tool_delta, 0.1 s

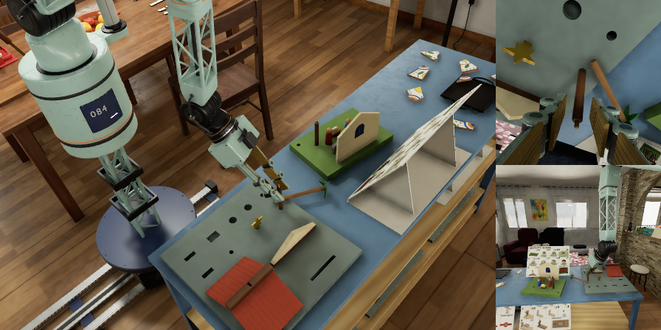R -22 957 810, 53 82 -22, 37 1 93, 36. Camera 1064, -8 72 69, 99 11 0

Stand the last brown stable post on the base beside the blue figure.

R499500499500500500464
